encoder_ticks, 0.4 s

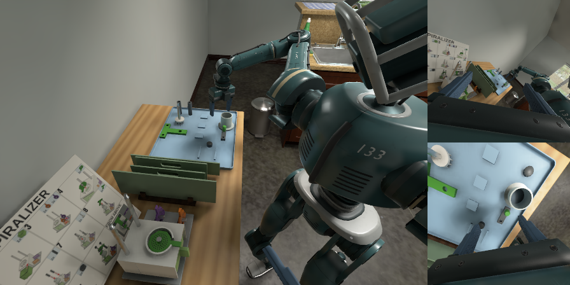R joints 72 140 -92 121 95 -69 -116, 106 -565 142, 4 -1 -100, -100 -9 -4, 82. L joints 56 32 -14 88 -58 86 -19, 483 135 423, -7 -99 -10, -91 2 41, 110. Torso joints 459. Base. Camera 537 190 715, -35 -66 -66, -89 46 1
2869,3639,1005,3419,3134,1261,732,82,2681,2409,1887,3051,1384,3024,1834,110,459,0,0,2048

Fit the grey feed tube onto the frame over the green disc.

2885,3670,923,3327,3142,1282,657,82,2682,2409,1887,3051,1384,3024,1834,110,459,0,0,2048
